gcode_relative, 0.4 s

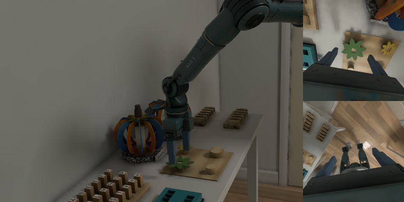R 345 -73 406, 0 0 -100, 0 -100 0, 110. L 202 622 59, 0 0 -100, 56 -83 0, 92. Base. Camera -688 1134 518, 87 -42 -27, -46 -89 -8

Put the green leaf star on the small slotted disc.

T2 G91 G1 X0.5 Y0.6 Z-20.4
